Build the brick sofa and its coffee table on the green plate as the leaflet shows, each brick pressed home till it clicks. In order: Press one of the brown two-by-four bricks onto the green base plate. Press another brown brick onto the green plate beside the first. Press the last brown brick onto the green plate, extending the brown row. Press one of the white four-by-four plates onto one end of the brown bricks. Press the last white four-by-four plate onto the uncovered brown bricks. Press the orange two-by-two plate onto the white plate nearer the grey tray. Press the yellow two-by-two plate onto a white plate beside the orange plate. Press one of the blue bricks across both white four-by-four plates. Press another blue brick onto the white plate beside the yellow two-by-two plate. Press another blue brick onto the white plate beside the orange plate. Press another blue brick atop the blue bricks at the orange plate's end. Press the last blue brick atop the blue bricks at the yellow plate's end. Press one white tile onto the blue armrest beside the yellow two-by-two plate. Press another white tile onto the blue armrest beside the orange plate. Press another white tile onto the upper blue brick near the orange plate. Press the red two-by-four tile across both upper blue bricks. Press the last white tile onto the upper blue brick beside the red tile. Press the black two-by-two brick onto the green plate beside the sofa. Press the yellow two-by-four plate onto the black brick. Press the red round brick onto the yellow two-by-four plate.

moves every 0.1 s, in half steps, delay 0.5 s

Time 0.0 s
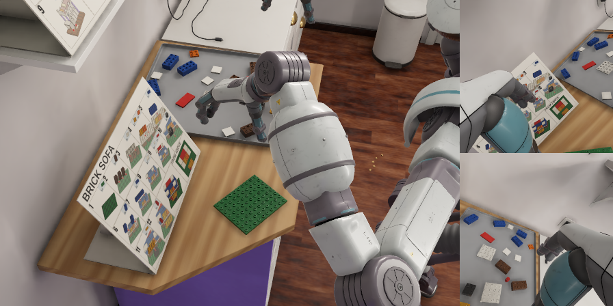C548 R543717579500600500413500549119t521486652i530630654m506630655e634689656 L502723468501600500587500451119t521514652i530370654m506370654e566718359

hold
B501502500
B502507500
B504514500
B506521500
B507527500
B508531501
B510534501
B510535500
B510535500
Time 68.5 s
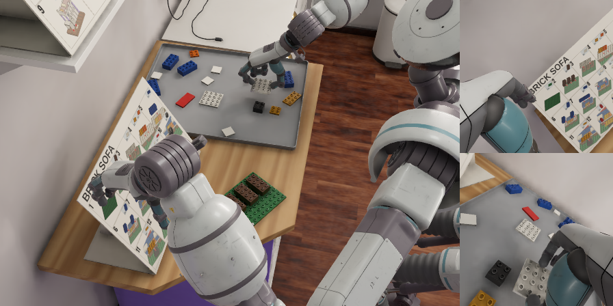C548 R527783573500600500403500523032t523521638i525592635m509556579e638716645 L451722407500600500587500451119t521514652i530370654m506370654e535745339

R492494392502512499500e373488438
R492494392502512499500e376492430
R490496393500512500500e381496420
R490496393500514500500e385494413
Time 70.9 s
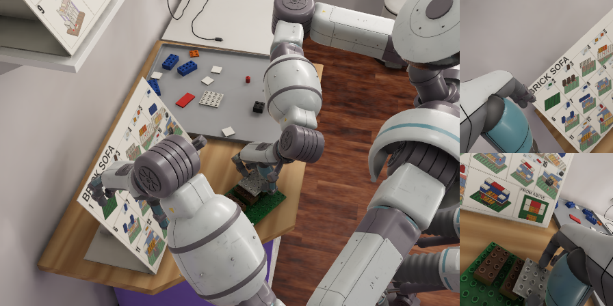C548 R517786476499600499429500570032t523521638i525592635m509556579e545717570 L451723407500600500587500451119t521514652i530370654m506370654e535745340

R502506499
R502506499
hold
R500502500
R498504501
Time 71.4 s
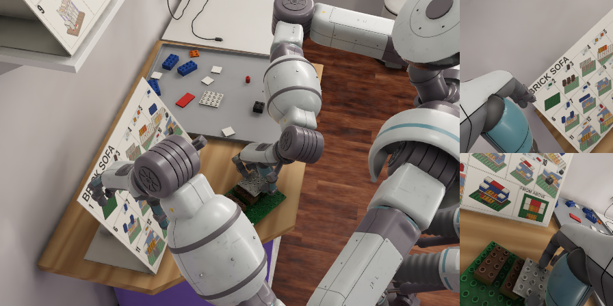C548 R517786476499600499429500570032t523521638i525592635m509556579e545718570 L451722407500600500587500451119t521514652i530370654m506370654e535745340

R498506501
hold
hold
R500512500t501510498i501492498
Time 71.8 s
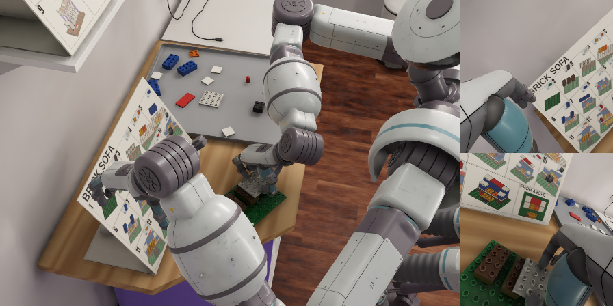C548 R518787476499600499429500571032t523521637i525591635m509556579e545719570 L451722407500600500587500451119t521514652i530370654m506370654e535745340

R500522500t502516497i502487496m500499501e499504498
R500530500t502522495i503482494
R500538500501500497500
R500540500m500501499
R499540503i502482496
R499540503t502520497i502483497
Rt502517498i502486499m500500501
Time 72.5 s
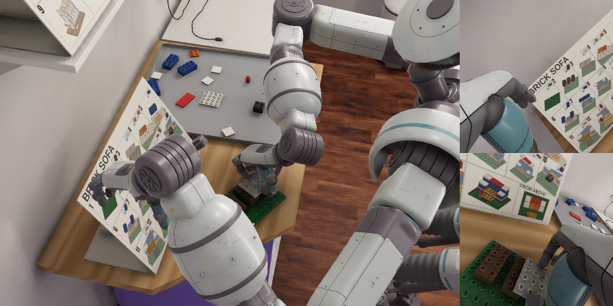C548 R518788476498600499430500571033t523521637i525592634m509556579e545719570 L452722407500600500587500451119t521514652i530370654m506370654e535745340

Rt501514499i501489500m500499502
Rt501511500i501492501m500499503
R500536500t500507500i500495501
R500520500t500502500i500498501m500500499
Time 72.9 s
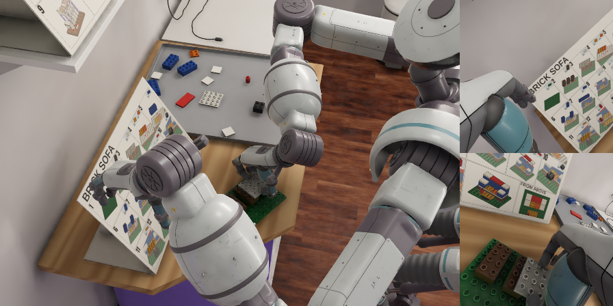C548 R518789476499600498430500571033t523521636i525592632m509556579e545720570 L452722407500600500587500451119t521514652i530370654m506370654e535745340

R498504501t500500501i500500501m500501498
R499498503t499499501i500500502
R499496503t499498502i500501503
R501490502t498498503i499501504
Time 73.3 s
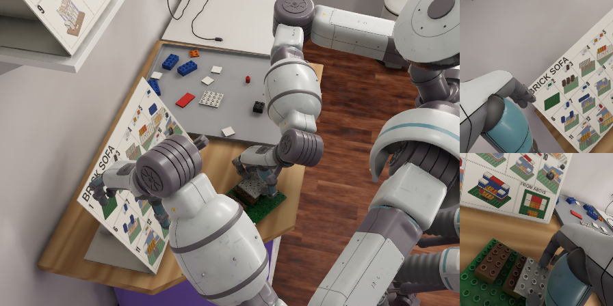C548 R518789476498600498430500571032t523520636i525591632m509555581e545720570 L452722407500600500587500451119t521514652i530370654m506370654e535745340

R500484500t499496506i499502505e500484500
R499476503t498494510i497508513m500499504e502478503
R497470506t499494512i496515519m500499507e504472507
R491468521500492500500t501493510i498511514m500500507e514450524
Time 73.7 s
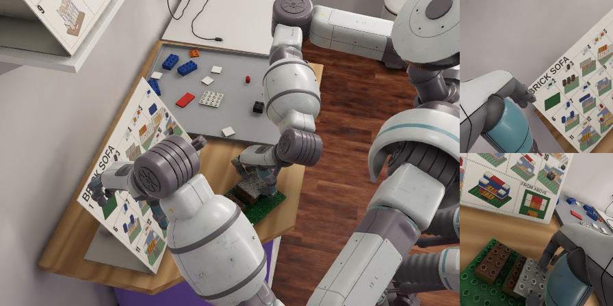C548 R517789477500600499430501571033t523520637i525591633m509556580e545720570 L451723407501600500587500451119t521514652i530370654m506370654e535745340

R487472537500480500500t503496505m500500507e526432543
R483478551500472500500i501501500m500499506e538438568
R481486559500466500500m500499505
R478492563498462501500t500498500
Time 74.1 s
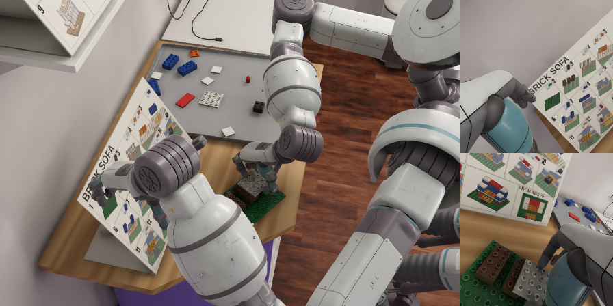C548 R517785477500600499430501571042t521514645i523598645m509555582e545717570 L451722407500600500587500451119t521514652i530370654m506370654e535745340

R477498566498462501500t498498500e558516598
R477500566498462501500m500500501e562524598
R477502566498462501500e566518593
R477500566498462501500e569506583
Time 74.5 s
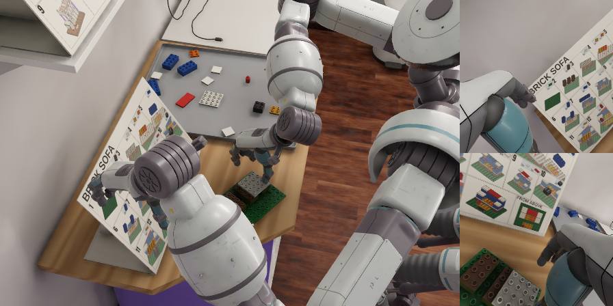C548 R515780485500600499420500560051t523509653i521607655m509554591e550705578 L451722407500600500587500451119t521514652i530370654m506370654e535745340

R477500566498462501500e572506579
R476498567498462501500e572504572
R478504567498462501500
R476498567498462501500
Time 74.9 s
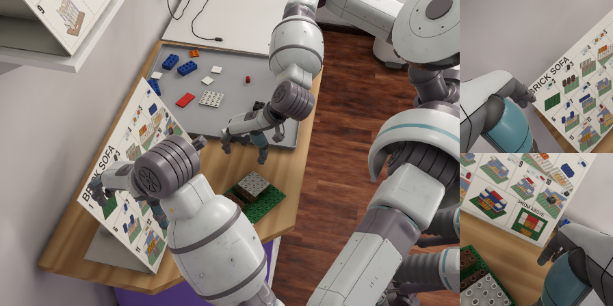C548 R510779498500600499406500535053t522508653i522608655m509554593e562706597 L451723407500600500587500451119t521514652i530370654m506370654e535745340

R477504566498462501500
R476502567498462501500
R477502566497462499500e560502542
R477502566497464499500
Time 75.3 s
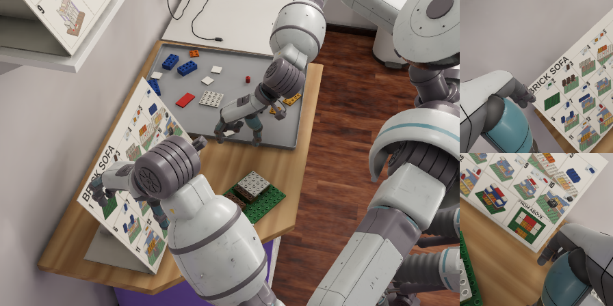C548 R505779512500600500400500508053t521508653i522608655m509554593e576707614 L451723407500600500587500451119t521514652i530370654m506370654e535746340

R475500565498464501500
R476502564500462500500
R477502566500462500500
R477502566498462501500
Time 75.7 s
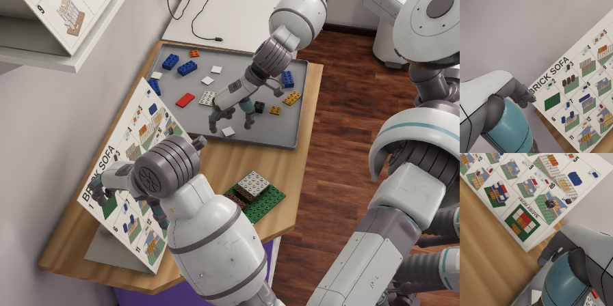C548 R501779525500600500402500480053t521508653i522608655m509554593e590709625 L451723407500600500587500451119t521514652i530370654m506370654e535745340

R477502566498462501500
R476502567500462500500
R476504564500462500500
R475504562500462500500
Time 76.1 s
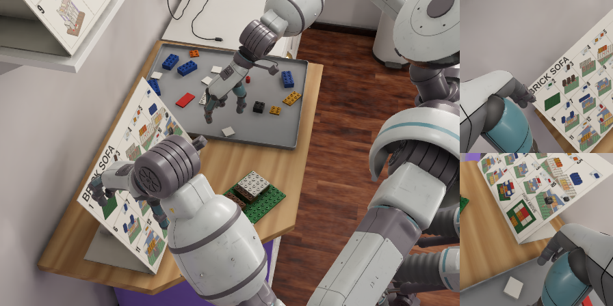C548 R496779539500600500411500454053t521508653i522608655m509554593e599709631 L451723407500600500587500451119t521514652i530370654m506370654e535745340

R479506560502462499500e485530494
R480510555502462499500e482526492
R483512547502462499500e474526487
R486516536500464500500e473526485
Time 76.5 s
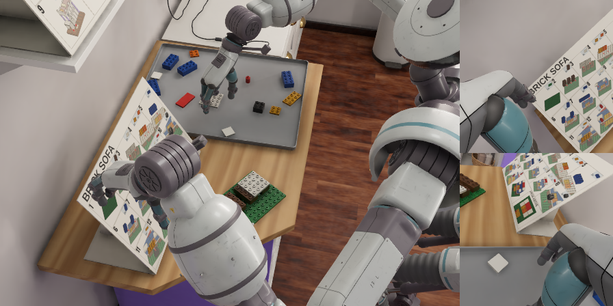C548 R491779553500600499427499432053t521508653i522608655m509554593e603715633 L452722407500600500587500451119t521514652i530370654m506370654e535745340

R490520526500468500500
R493520516502476499500
R497518506502482499500
R499512503
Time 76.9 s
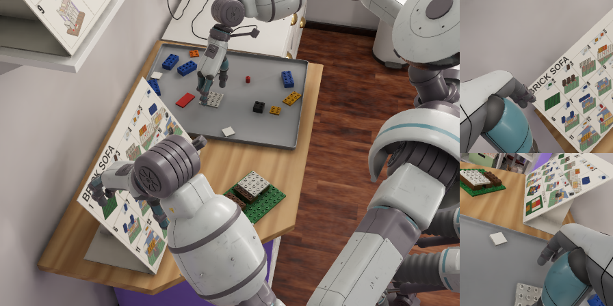C548 R487781565500600499448499415053t521508653i522608655m509554593e601722633 L451723407500600500587500451119t521514652i530370654m506370654e535745340

hold
R500502500
hold
hold
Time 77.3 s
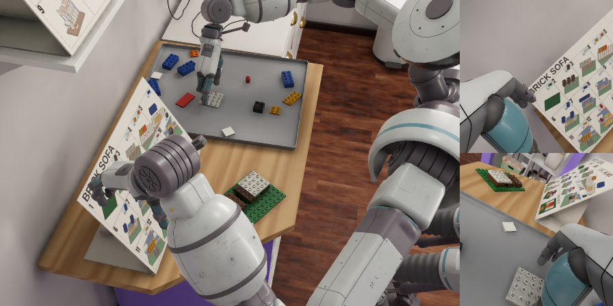C548 R485785570500600499467499406053t521508653i522608655m509554593e597727630 L451722407500600500587500451119t521514652i530370654m506370654e535745340

hold
R500510500500498500500t500503500i500498500
R500520500t500505499i500495498
R498526501t500506497
R498522501t500506494i500494494
R498518501t501505493i501495492
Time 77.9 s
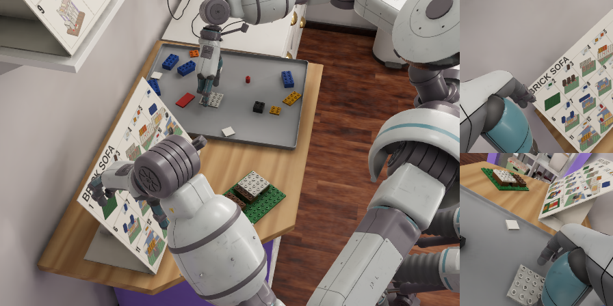C548 R485786570500600500469500405053t521508653i522608655m509554593e595728629 L451723407500600500587500451119t521514652i530370654m506370654e535745340

R500514500i501496492
R500510500t501502495i501497492e497498499
R500510500t501505491i501496492
R499512498t502506490i502496492
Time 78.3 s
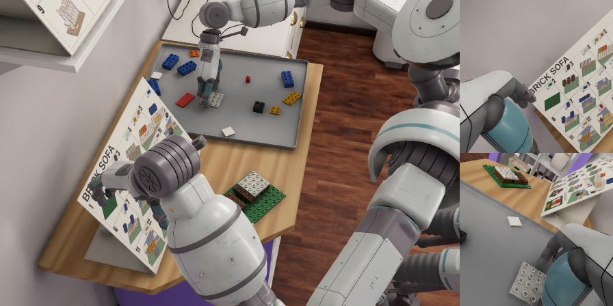C548 R485790570500600500470500405045t522513651i522603653m509554593e595730629 L451723407500600500587500451119t521514652i530370654m506370654e535745340

Rt501505491i501496494
R500504500t500500502i500499501
Rt499502504i500495502m500500498
Rt499504503i501493501m500499496
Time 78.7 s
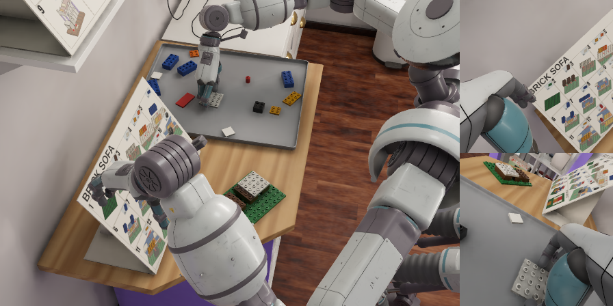C548 R485792570500600500470500405037t522518644i523596642m509554593e595731629 L452722407500600500587500451119t521514652i530370654m506370654e535745340

R501502502t499503501i500495500
R501500502m500500496
R501494502m500500496
R500484500
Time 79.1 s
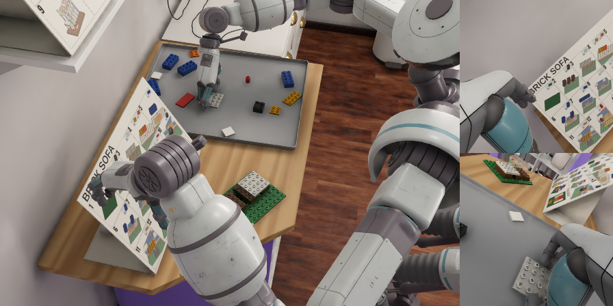C548 R485794570500600500470500405033t524521637i524595638m509554593e595732629 L451723407500600500587500451119t521514652i530370654m506370654e535745340

R500474500i501496498m500501497
R500466500t501504499i501496498
R500466500t501505498i501495498m500501497
R500472500e498480501
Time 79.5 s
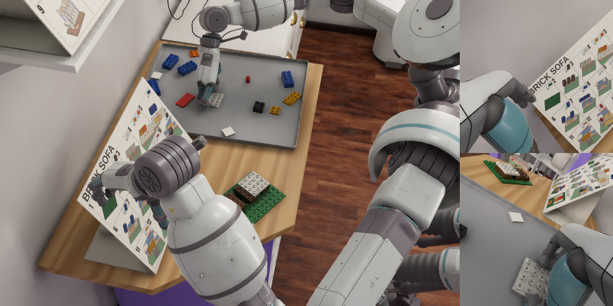C548 R485793570500600500470500405032t523522639i524595639m509554588e595731629 L451723407500600500587500451119t521514652i530370654m506370654e535745340

R500482500t500507498m500500496
hold
R498498501
Ri501494498m500501498
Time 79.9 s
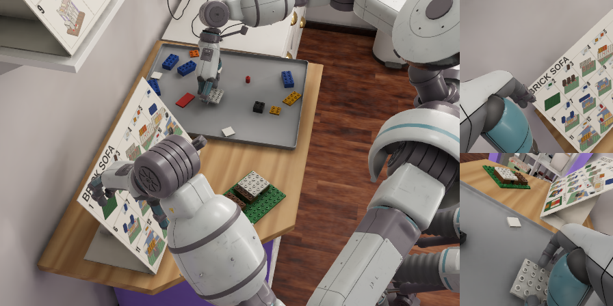C548 R485787570500600500470500405033t523521640i524593638m509555584e595730629 L451722407500600500587500451119t521514652i530370654m506370654e535745340

hold
R501498497
R502496495500508500500
R502494487500518500500
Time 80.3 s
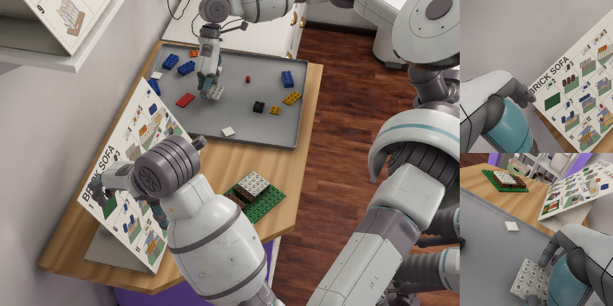C548 R485784570500600500470500405033t523521639i524594638m509555580e595727629 L451723407500600500587500451119t521514652i530370654m506370654e535745340

R505492476500528500500
R509492463500534500500
R511494450500538500500e520470512
R514496439499538498500e513462507
R514496428499538498500
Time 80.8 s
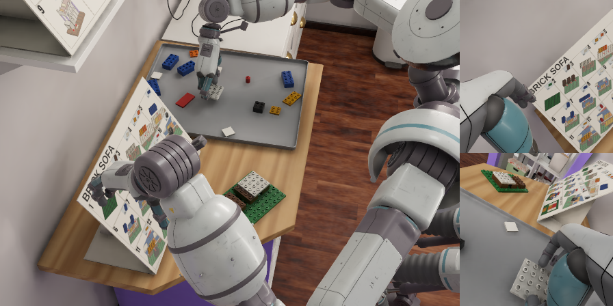C548 R485784569500600500468500405033t523521639i524594638m509556579e595727629 L451723407500600500587500451119t521514652i530370654m506370654e535745340

R517498419500538500500
R520496413500538500500
R521494410500538500500
R520494409498538501500e471454477
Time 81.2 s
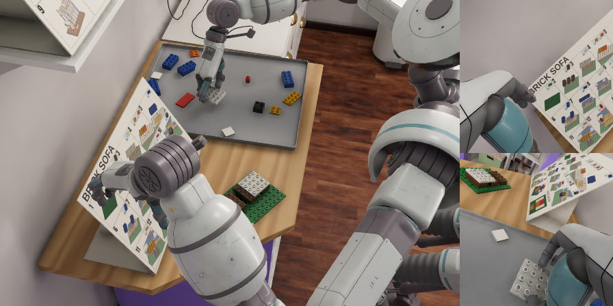C548 R487783562501600500447500415034t523521639i524594638m509556579e599723632 L451722407500600500587500451119t521514652i530370654m506370654e535745340

R518496410497538499500e463458470
R520496409497536499500
R520496409499538498500
R520496409500538500500
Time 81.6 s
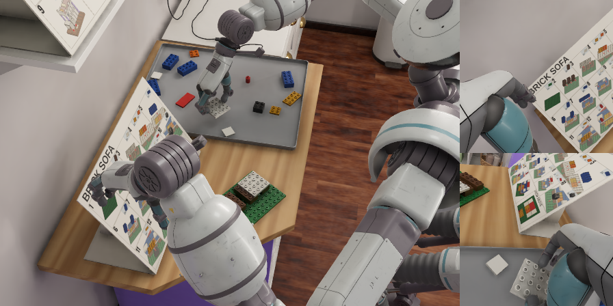C548 R490782546502600500426501433034t523521639i524594638m509556579e598714631 L451723407501600500587499451119t521514652i530370654m506370654e535745340

R518496410500538500500e436490447
R518498410500538500500e434490441
R520500409500538500500e428494433
R517494408498538501500e428494426
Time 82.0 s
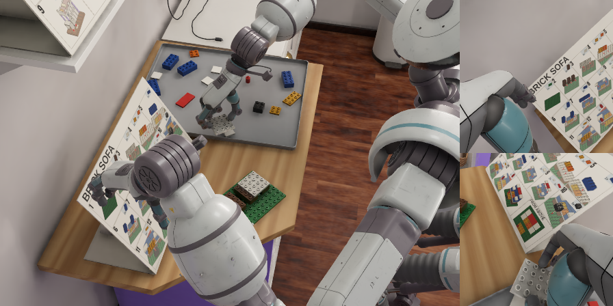C548 R494781527502600498411501455034t523521639i524594638m509556579e590706625 L451722407500600500587500451119t521514652i530370654m506370654e535745340

R522506409499538498500t502507499i500494499e425500416
R516496411500538500500e427488408
R522506412501538497500e428496401
R517502417500538500500
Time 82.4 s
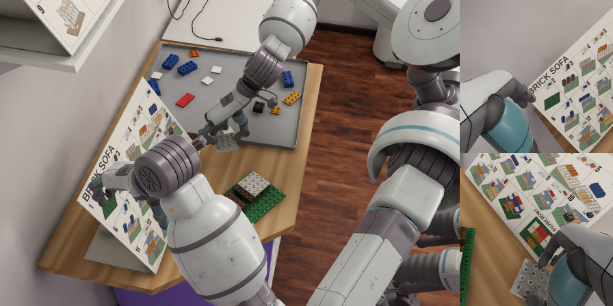C548 R498781509502600497402502481034t523521639i524594638m509556579e578704615 L451723407501600500587499451119t521514652i530370654m506370654e535745339

R516502422500538500500
R516506434500538500500
R513508442500538500500e455530415
R510512453500538500500e461556426
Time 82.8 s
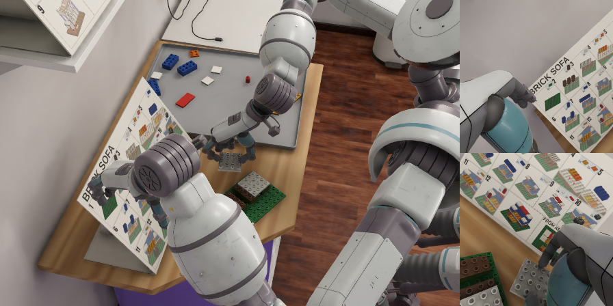C548 R501780490501600495400501509033t524521639i524594638m509556579e563703598 L452722407501600500587499451119t521514652i530370654m506370654e535745340

R507516464500536500500
R504518479499534498500
R505516488500532500500
R503514494502526499500
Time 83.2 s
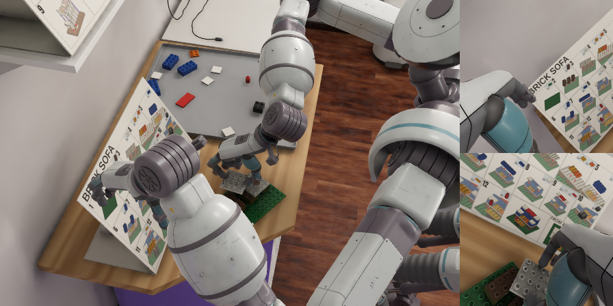C548 R504781474499600494407502536033t525521639i524594638m509556579e550704579 L451723407501600500587499451119t521514652i530370654m506370654e535745340

R501510497502518499500t499506498i501494498
R500506500
R498502501500502500500
hold
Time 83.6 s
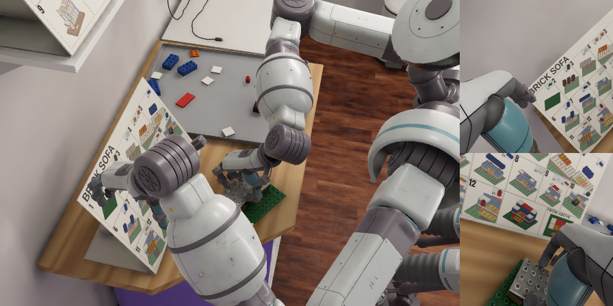C548 R506784466498600493419502559033t525521639i524594638m509556579e544713566 L451723407501600500587499451119t521514652i530370654m506370654e535745340

hold
hold
R501502506
R501502511498498501500
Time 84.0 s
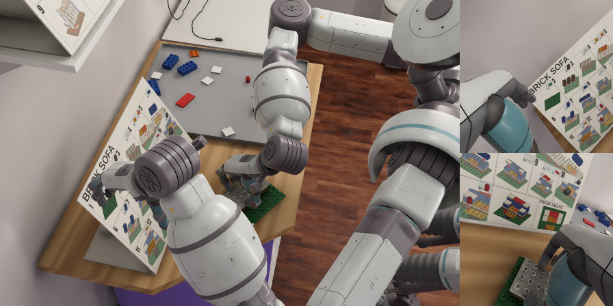C548 R506786465497600494428502570034t524521639i524594638m509556579e542716561 L451723407500600500587500451119t521514652i530370654m506370654e535745340

R501504511
R501504506
R501504502
R500504500
hold
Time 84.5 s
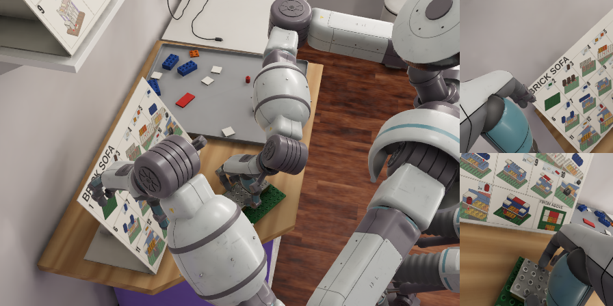C548 R506786465497600494428502570034t524521639i524594638m509556579e542716562 L451723407500600500587500451119t521514652i530370654m506370654e535745340

R501502502
R501504502
hold
R501504502
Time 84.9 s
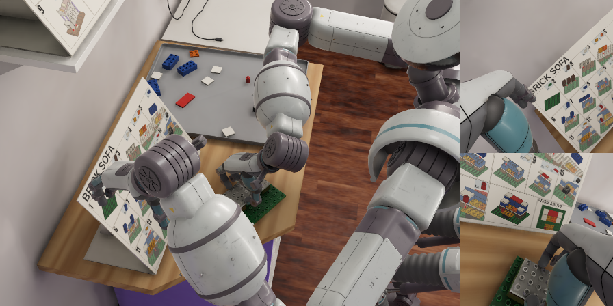C548 R506787467497600493428503569034t524521639i524594638m509556579e543717564 L451722407500600500587500451119t521514652i530370654m506370654e535745340

hold
hold
R500504500
R500506500t500509499i501492498
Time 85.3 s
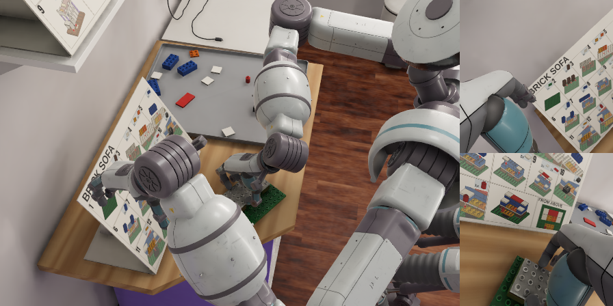C548 R506787467497600493428502569034t524520639i524594638m509556579e543717564 L451722407500600500587500451119t521514652i530370654m506370654e535745340

R500512500t501516497i502486496m500499502
R500520500t501522495i503481494m500500501
R500530500
R500538500m500500499e499536498
R500540500501500497500m500500499e500548500
R500544500e500550500
Re500538500
R500540500
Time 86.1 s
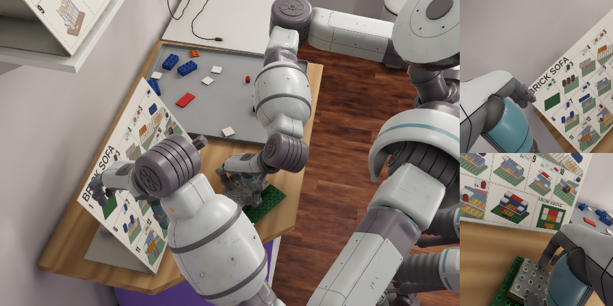C548 R506788467496600493428502569034t524520638i524594637m509555580e543718564 L452722407500600500587500451119t521514652i530370654m506370654e535745340

hold
hold
R500520500t500511499i501489498
R500504500t500500501i500499500
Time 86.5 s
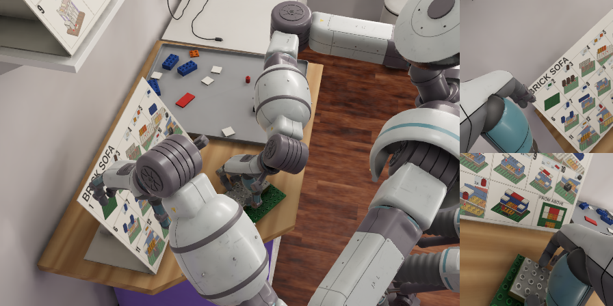C548 R507789467496600492428503569034t524520637i524594637m509556579e543723565 L452722407500600500587500451119t521514652i530370654m506370654e535745340

R500500500t500499501i500500501
R500494500t498499501i500501502
R499486503t500498502i500502503
R498476508t499498503i499503505m500500501e502478508
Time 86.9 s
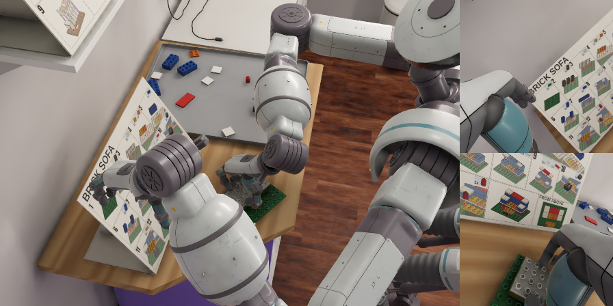C548 R507789467497600492428503569034t524520637i525595636m509556579e543725565 L452722407500600500587500451119t521514652i530370654m506370654e535745340

R494472526500496500500t499498507i498504508m500499507
R490472543500492500500m500498509e519468549
R485480563500488500500m500498509e528442562
R481486580500484500500t499500501m500500507e538438575
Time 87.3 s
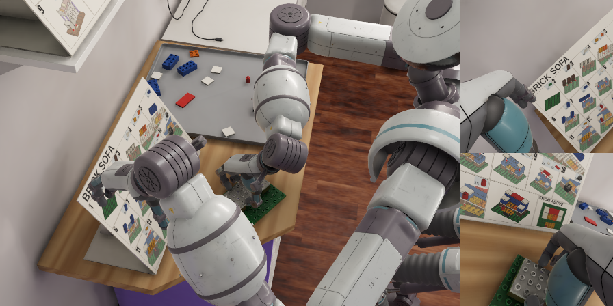C548 R507788467497600493428503569035t523519638i524595638m509556579e543724565 L451722407500600500587500451119t521514652i530370654m506370654e535745340

R478492591500482500500m500501505e549460594
R475496599500482500500e554486596
R474500604500484500500e561514604
R476502608500484500500
